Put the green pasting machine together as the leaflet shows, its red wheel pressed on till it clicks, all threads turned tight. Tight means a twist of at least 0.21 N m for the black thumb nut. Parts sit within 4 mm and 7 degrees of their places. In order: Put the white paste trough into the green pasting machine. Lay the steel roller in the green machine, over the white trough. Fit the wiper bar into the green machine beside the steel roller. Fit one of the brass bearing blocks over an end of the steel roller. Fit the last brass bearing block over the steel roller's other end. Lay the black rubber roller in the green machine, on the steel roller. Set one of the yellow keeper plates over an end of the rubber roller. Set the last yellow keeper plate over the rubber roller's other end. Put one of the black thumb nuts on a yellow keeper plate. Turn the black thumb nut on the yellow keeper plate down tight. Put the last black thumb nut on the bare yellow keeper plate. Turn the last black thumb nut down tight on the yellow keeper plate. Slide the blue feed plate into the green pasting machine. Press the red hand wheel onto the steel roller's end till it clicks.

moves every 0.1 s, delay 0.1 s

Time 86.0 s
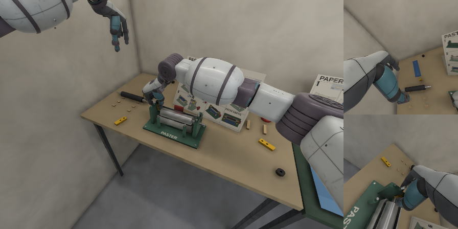C541 R481610399514598513412506548011t521537653i524581655m509556579e589561316 L441545431500600500486500401056t521493653i521386655m509446593e375522314 E508541

Lt500488500i500511500
Rt501499500 Lt500489500i500511500
Rt501499500i501499500 Lt500491500i500511500
Lt500493500i501511500
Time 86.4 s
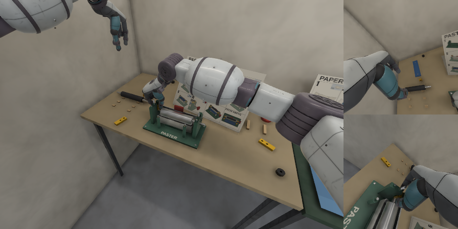C541 R481610400514598513412506548013t521536652i523582654m509556579e589561316 L441545431500600500486500401036t521479653i521400654m509446593e375522314 E508541

Lt500501500i500502500
Lt501493499i501509499m500500498
Lt500501500i500502500m499500500
Lt500501500i500501500m500500501
